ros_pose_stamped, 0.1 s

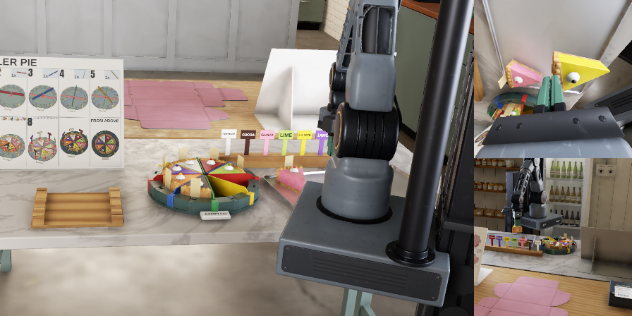R 139 -307 132, 0 0 -100, -84 55 0, 1. Base. Camera 0 1353 721, 21 -91 -36, -96 -26 8
pose: {position: {x: 0.1385, y: -0.3071, z: 0.1321}, orientation: {x: 0.477, y: -0.879, z: 0.002, w: 0.001}}
gripper: {position: 0.0014}
base: {forward: 0.0000, left: 0.0000, turn_left: 0.000}

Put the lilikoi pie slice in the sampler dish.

pose: {position: {x: 0.1669, y: -0.2855, z: 0.1330}, orientation: {x: 0.639, y: -0.769, z: -0.002, w: 0.002}}
gripper: {position: 0.0004}
